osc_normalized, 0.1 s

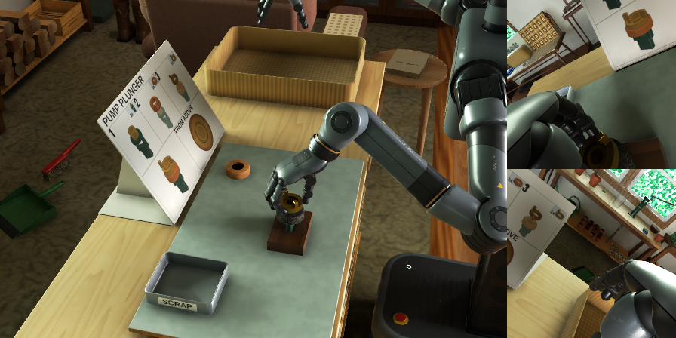R 582 -44 290, 0 0 -100, 100 0 0, 96, tips 17 -13 122, 29 106 123, 6 107 125, -18 107 121. L 419 476 115, -1 0 -100, -87 -49 1, 43, tips 16 -18 123, 26 -79 125, 6 -77 124, -15 -71 121. Base. Camera 172 1510 966, 25 -77 -59, -95 -30 -1

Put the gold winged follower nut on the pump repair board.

[0.000, 0.000, 0.000, 0.000, 0.000, 0.000, -1.00, 0.000, 0.000, 0.000, 0.000, 0.000, 0.000, 0.000, 0.000, 0.000, 0.000, 0.000, 0.000, 0.000, 0.001, 0.020, -0.006, -0.001, 0.055, 0.42, 0.000, 0.008, 0.001, 0.000, -0.006, 0.006, 0.000, 0.000, 0.000, 0.000, 0.000, 0.000, 0.000, 0.000, 0.000]
